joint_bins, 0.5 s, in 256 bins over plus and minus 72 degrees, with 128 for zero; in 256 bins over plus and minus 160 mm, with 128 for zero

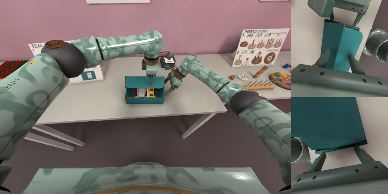R joints 66 26 -61 62 111 -90 -37, 581 -135 885, 0 47 -88, 100 0 0, 90. L joints 97 0 -96 64 115 -98 4, 557 -28 996, 14 0 -99, -99 -1 -14, 60. Torso joints 348. Base. Head 0 53. Camera 136 0 1375, 60 0 -80, 0 -100 0

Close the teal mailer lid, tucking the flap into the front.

128 127 128 127 127 129 127 209 127 134 123 147 110 138 139 117 128 128 128 128 128 128
